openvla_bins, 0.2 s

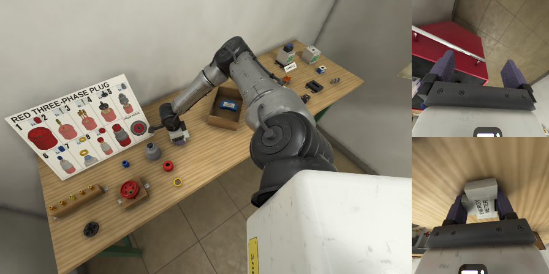R -128 1 892, 10 51 85, -31 -80 52, 57. L -270 612 209, -10 45 89, 62 -67 41, 94. Base. Head -85 57. Camera 767, 0 -54 -84

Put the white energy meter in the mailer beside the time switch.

134 113 112 128 128 129 130 128 128 128 128 128 128 255 128 128 128 128 128
